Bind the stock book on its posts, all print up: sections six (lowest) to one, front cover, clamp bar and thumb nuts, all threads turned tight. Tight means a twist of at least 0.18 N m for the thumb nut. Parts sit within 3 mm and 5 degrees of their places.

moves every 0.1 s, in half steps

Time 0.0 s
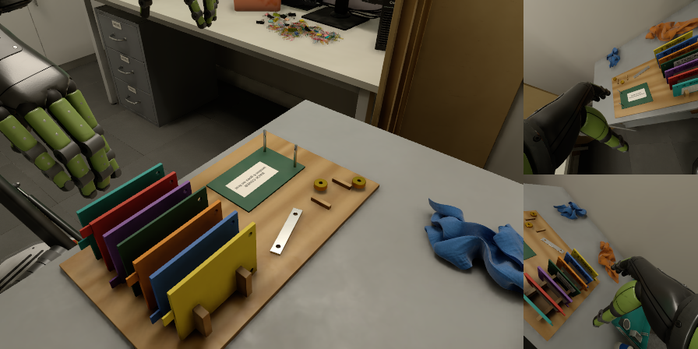C540 R450556328500600500591500458096t515488623i521606624m504606625r487607622l472604602e367545308 L463552422500600501409500541096t515512623i521394624m504394625r487393622l472396602e436535501

R497498500 L497498500
B502503498
B506510493
B512521486
B518532480
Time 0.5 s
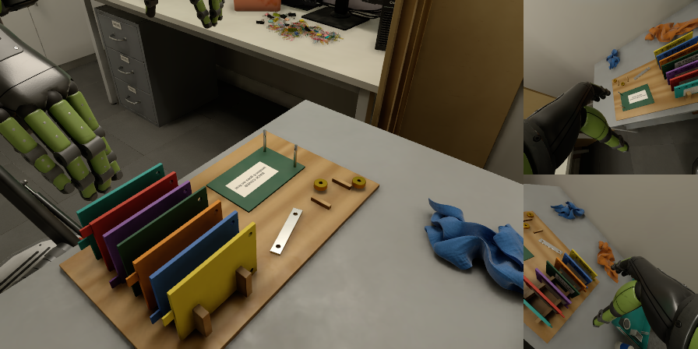C540 R451556328500600500590500456096t515488623i521606624m504606625r487607622l472604602e369545311 L467552421500600501410500543096t515512623i521394624m504394625r487393622l472396602e442535502

B523541474
B527547469
B530552466
B533555464
B534556462
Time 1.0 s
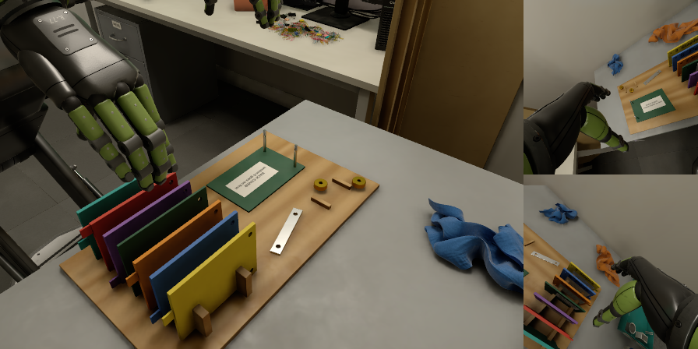C540 R465556332500600500584500445096t515488623i521606624m504606625r487607622l472604602e380545324 L492552423500600501416500554096t515512623i521394624m504394625r487393622l472396602e474535505

B533556462
B531553465
B528548469
B524542473
B519534477
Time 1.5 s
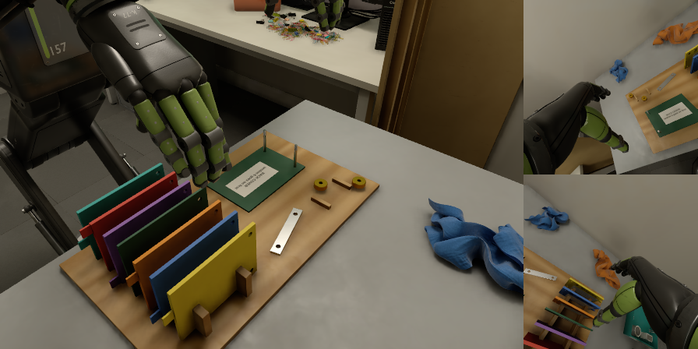C540 R479557334500600500576500436096t515488623i521606624m504606625r487607622l472604602e392545336 L517552421500600501423499564096t515512623i521394624m504394625r487393622l472396602e509535505

B514524483
B508514491
hold
hold
hold
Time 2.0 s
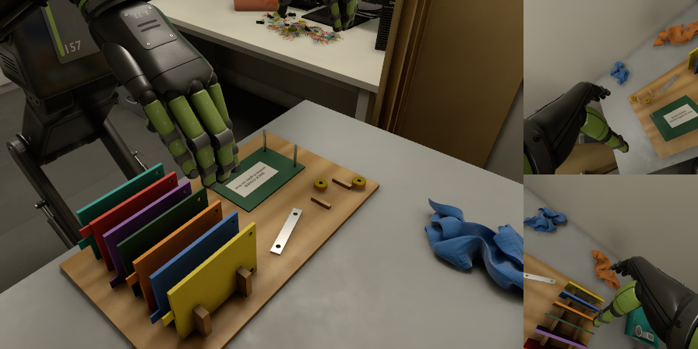C540 R480556334500600500575500434096t515488623i521606624m504606625r487607622l472604602e396545339 L520552420500600501424500566096t515512623i521394624m504394625r487393622l472396602e518535503

hold
hold
hold
hold
hold
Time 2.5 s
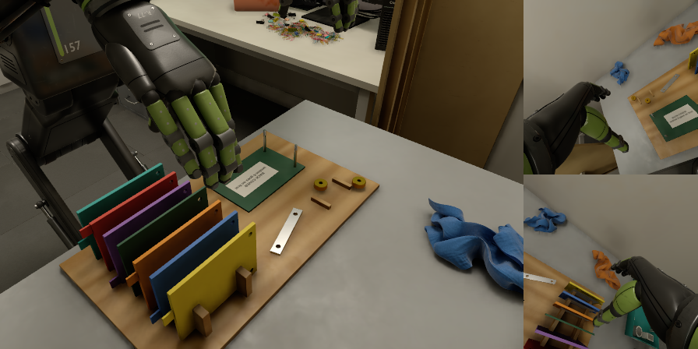C540 R481557334500600500575500434096t515488623i521606624m504606625r487607622l472604602e396545339 L521552420500600501424499565096t515512623i521394624m504394625r487393622l472396602e518535504

hold
hold
hold
Ri498500500m500487500r500495501
Ri496500500m500461491r500472499l501485506
Ri495500500m501443468r501440477l505454502
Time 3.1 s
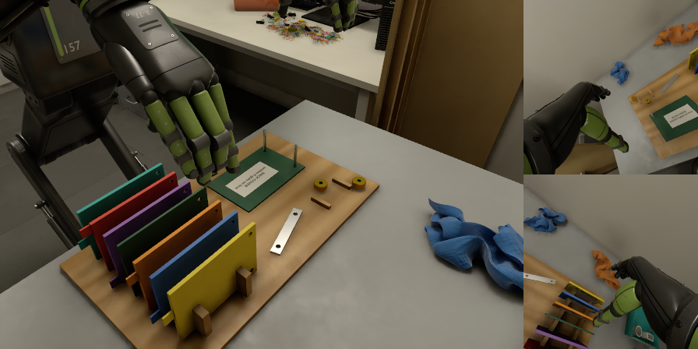C540 R481557334500600500575500434089t515488623i518605624m504580622r487589622l472596606e396545339 L521552420500600501424500565096t515512623i521394624m504394625r487393622l472396602e518535504

Rm502453453r502441452l507436478
Ri498500500m502476459r505465447l506452454
Rm501494478r502491467
Rl501499479
Rr500500497l500502494
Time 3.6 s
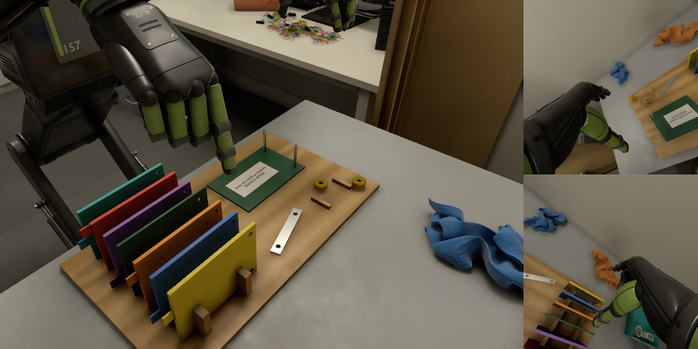C540 R481557334500600500575500434072t515488623i516605624m506544575r490540568l479538563e396545339 L521552420500600501424500565096t515512623i521394624m504394625r487393622l472396602e518535504

R491502505t500509501i499491501l500501496
R475514514t500512501i499489501
R453528522t500513501i500487501r500500499
R433542532t500512500i500487500
R418554540500498500500t500513500i500487500
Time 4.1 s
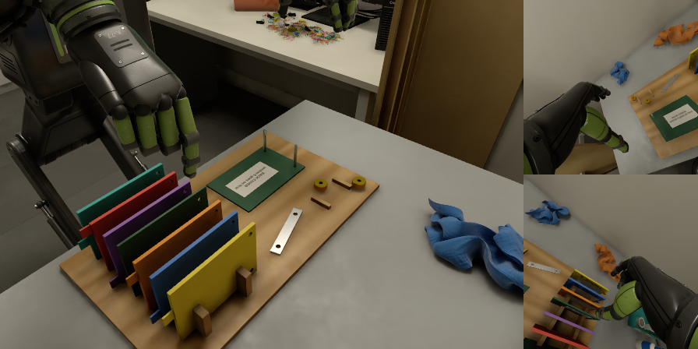C540 R470564339500600500575500434047t515504624i515588625m506544575r490540566l478539560e388549336 L521552420500600501424500565096t515512623i521394624m504394625r487393622l472396602e518535504

R411566544t500513500i500488500
R422576539t500512500i500488500
R449584526t500511500i500488500
R473582515t500509500i500488500
R490564506t500509500i500488500
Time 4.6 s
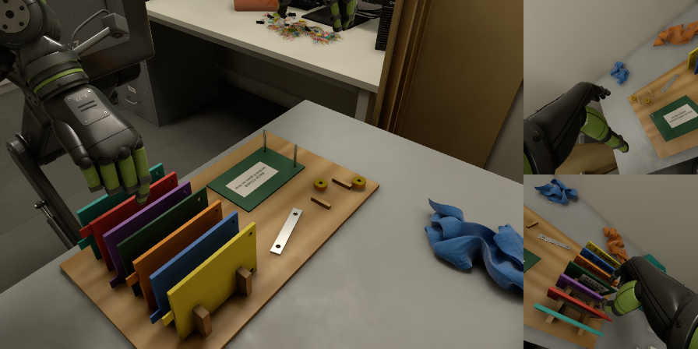C540 R456585347500600500576500434020t515521624i515569625m506544574r490540566l478539560e370560334 L520552420500600501424500565096t515512623i521394624m504394625r487393622l472396602e518535504

R497540503t500509500i500495500
R498516501t500509500i500495500
Rt500506498i501492498m500500499
R498498501t500501500i500498500m500500499
Rt501507498i501493498r500500499l501500499
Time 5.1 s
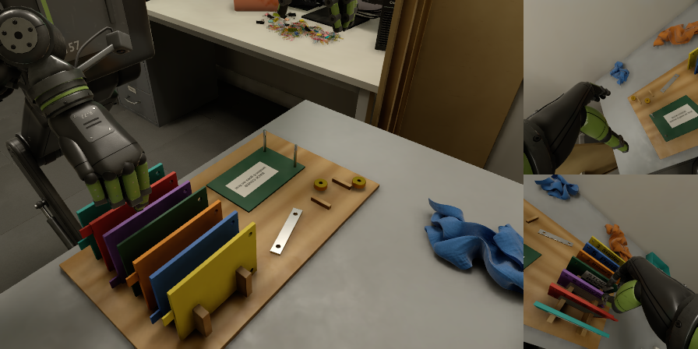C540 R456589347500600500576500434007t515530624i516561625m506544574r490540566l478539560e369562335 L520552420500600501424500565096t515512623i521394624m504394625r487393622l472396602e518535504

Rt500499501i500502501m500500501r500501500l501500500
Rt500505499i500495499m500500501
R498496501t499498501i499503501r500500501
hold
hold
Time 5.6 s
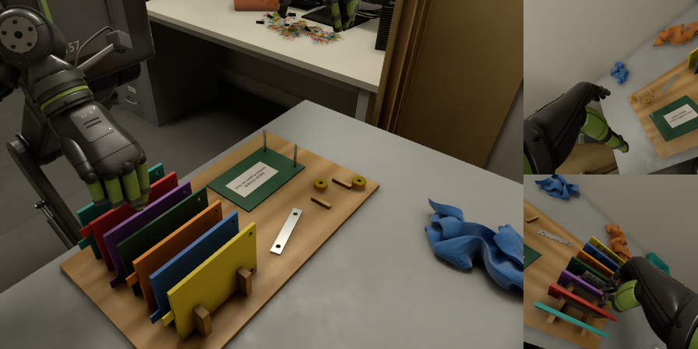C540 R456588347500600500576500434006t515531624i515561625m506544575r490540567l479539560e369562335 L521552420500600501424500565096t515512623i521394624m504394625r487393622l472396602e518535504

hold
Li500499500
Ri500501500 Lt500505498i500493497m500497498r500499500
Lt500513493i500485492m500489494r500493496l500497498
Lt501519488i500480487m500483489r500487492l499491494
Lt500519487i500481486m500483488r500484489l498483486
Lt499513489r500484488l498482483
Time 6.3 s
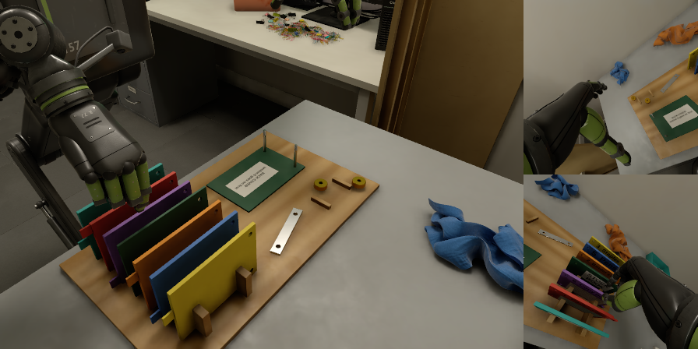C540 R456588347500600500576500434006t515531624i516562625m506544575r490540567l479539560e369562335 L521552420500600501424500565096t516530613i521376614m504378615r487381614l471388597e518535504

Li500494493m500491493
Lt500502497r500493494
hold
Lr500498498l500499499
L502502499499498498500
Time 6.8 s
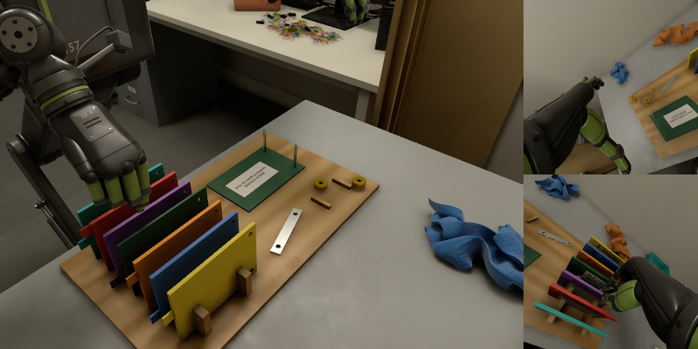C540 R456588347500600500576500434006t515531624i516562625m506544575r490540567l479539560e369562335 L521552420500600501424500565096t515536607i521371607m504369609r487369605l469375584e518535504

L505508496499496496500
L512516492499494493500
L516524488498490489500e504516486
L518530484496488483500e505524485
L520534480493486480500e505530482
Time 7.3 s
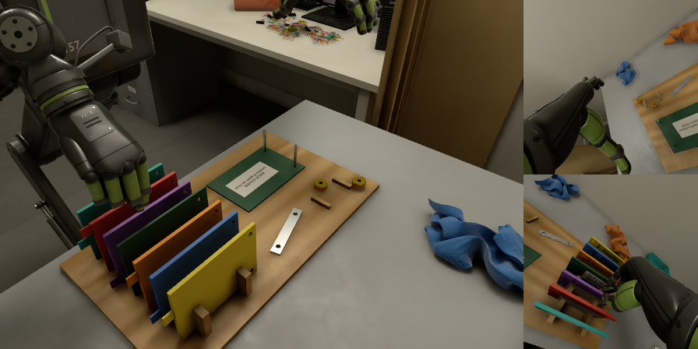C540 R456588347500600500576500434006t515531624i516562625m506544575r490540567l479539560e369562335 L525557417509600499420508560096t515536606i521371607m504369608r487369604l469375583e519539501

R497498503 L523538477492486478500e505534482
L520540474489486475500e505538482
L515538474483488472500e503542479
L508536472481490472500e503548479
Re500500500 L499530469476492473500e500550479
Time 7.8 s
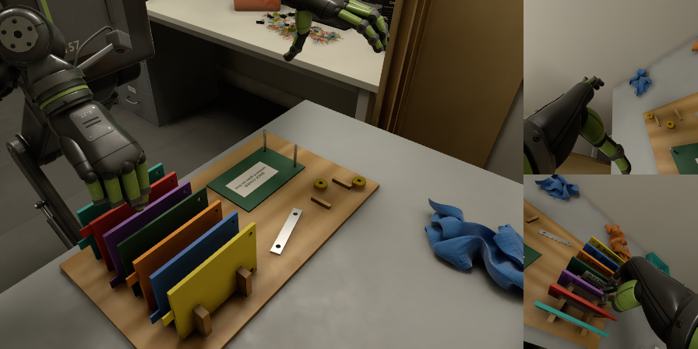C540 R455588347500600500576500434006t515531624i516562625m506544575r490540567l479539560e369562335 L530568409532594489418533547096t515536606i521371607m504369608r487369604l469375583e520549496

L492524467477496467500
L486518469480500462500
L478510469481504460500
L468506469481508463500e496516471
L458500470480512465500e497516476
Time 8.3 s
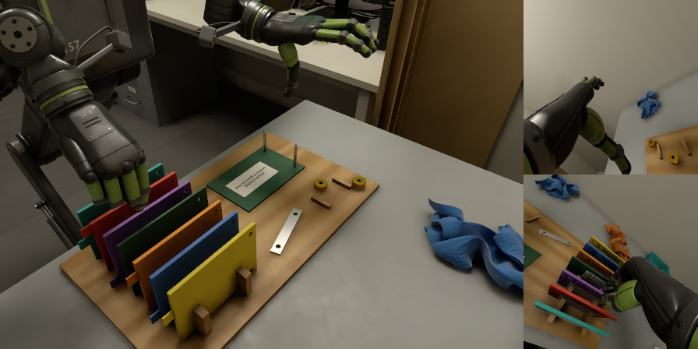C540 R455588347500600500576500434006t515531624i516562625m506544575r490540567l479539560e369562335 L527572399560575472435566539096t515536606i521371607m504369608r487369604l469375583e520558490

L452496475480514467500e497516479
L448496479479516473500e496516480
L447496482479516476500e497514481
L448496487480516480500e497514484
L454496493484516485500e498512491
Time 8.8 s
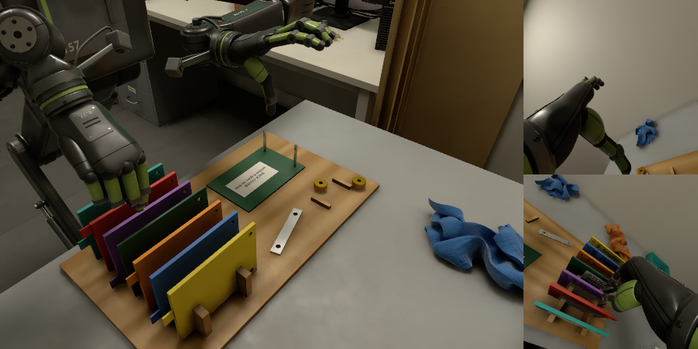C540 R455588347500600500576500434006t515531624i516562625m506544575r490540567l479539560e369562335 L514571393570551450460586532096t515536606i521371607m504369608r487369604l469375583e518562484

L461496494487514488500e498508491
L469496498491510492500
L482496500493506495500
L491496502
hold
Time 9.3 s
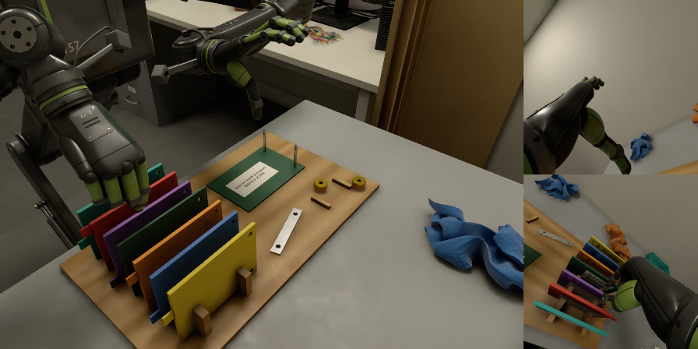C540 R455588347500600500576500434006t515531624i516562625m506544575r490540567l479539560e369562335 L507570391569542441468591528096t515536606i521371607m504369608r487369604l469375583e518563483

L498498501
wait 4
L498496504
hold
hold
R498500501 L500498503
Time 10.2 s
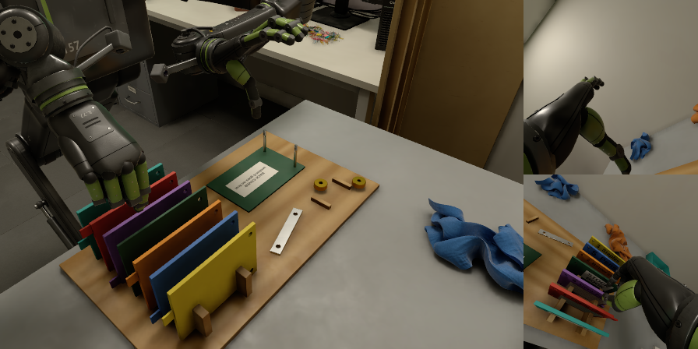C540 R455588347500600500576500434006t515531624i516562625m506544575r490540567l479539560e369562335 L507569391569542441468591528096t515536606i521371607m504369608r487369604l469375583e518563482

R490514495
R482530492
R485532495502498499500
R493526498
R498522501500500500500
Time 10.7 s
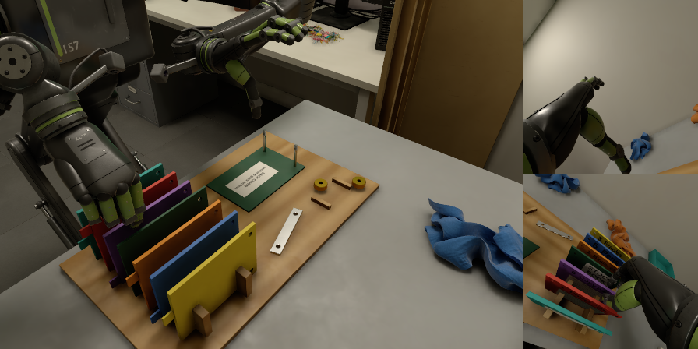C540 R453596345500600500576500435006t515531624i516562625m506544575r490540567l479539560e364564335 L507569391569542441468591528096t515536606i521371607m504369608r487369604l469375583e518563483

R498518501
R500510503
hold
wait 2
Rt500505500i500496500
hold
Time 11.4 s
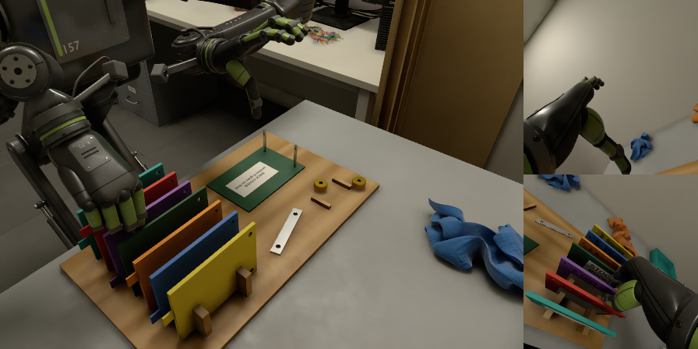C540 R453598345500600500576500435005t515532624i516561625m506544575r490540567l479539560e363566335 L507569392569542441468591528096t515536606i521371607m504369608r487369604l469375583e518563483

Rt500505500
Rt500505500i500496500
Rt500504500i500496500
Rt500504500i500496500
Rt500501499i500498499
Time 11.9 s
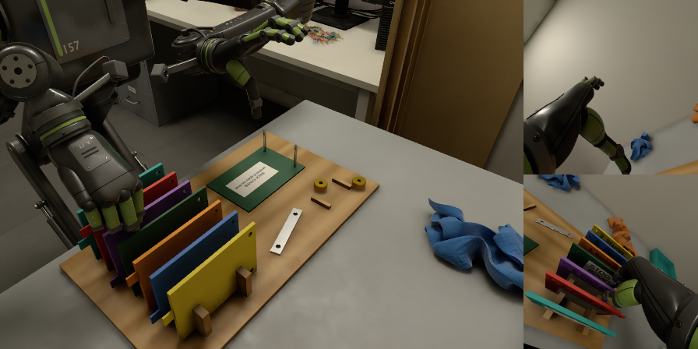C540 R453598345500600500576500435000t515538625i516556626m506544575r490540567l479539560e363566335 L507569392569542441468591528096t515536606i521371607m504369608r487369604l469375583e518563483

R498498501t501506498i501494498m500500499r500500499l500500499
Rt501511496i502490496m500500497r500500497l500500497
Rt501513495i502488495
Rm500500497r500500497
Rt501512496i502488496m500500497r500500497l501500497
Rm500500497r500500497
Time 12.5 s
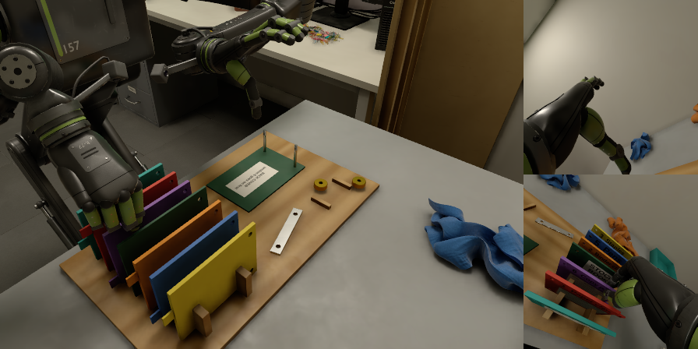C540 R453598345500600500576500435000t515539624i516555625m506544570r490540562l479539556e363566335 L507569391569542441468591528096t515536606i521371607m504369608r487369604l469375583e518563483

Rm500500497r500500497
Rm500500497r500500497l500500498
hold
Rm500500497r500501497l500500498
R500486503 Lt500493507i500512510m500513510r500512510l503510511
R500464503i502488495m500500497l500501499 Lt500488510
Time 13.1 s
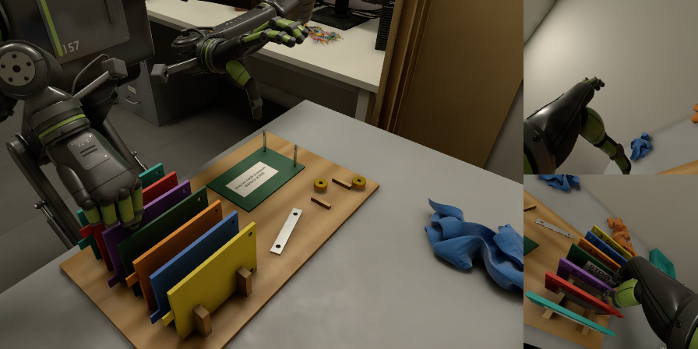C540 R453596345500600500576500435000t515539624i516555625m506544565r491540557l479539552e363565335 L507569391569542441468591528096t515533610i521376612m504375613r487374609l471379589e518563483

R498442501r499501499l500501499 Lt500488509i500512510m500513510r500512510l502511511
R500424503 Lt500491506i500506504m500506504r500506504
R500412503m500501498r499501499l500501499 Lt500498502i500502501m500501500r500504502
R500402503 Lt500494502i500507502m500504500r500502501
R513406494504500505500 Lt500504497i500501500m500501500
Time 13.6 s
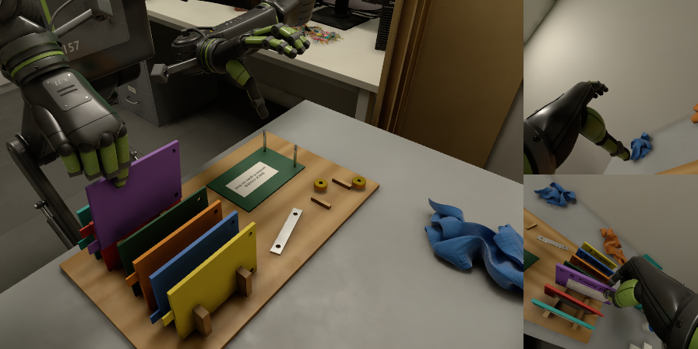C540 R453574345500600501576500435000t515539624i516555625m506545563r490541556l478541551e368557334 L507569391569542441468591528096t515521618i521387619m504385619r487384616l472387596e518563483

R535420483512500514500r500502499l500501500 Lt500501499
R554442474518500521500 L492498494t500498501i500497499m500498500
R564468470521500527500e593458515 L479498479t500486505i500505502m500502501
R570484471521500527500e585446521 L465498466t500501500i500500501m500500501
R574488472522500526500e591438532 L458496457t500501500i500499500m500500501
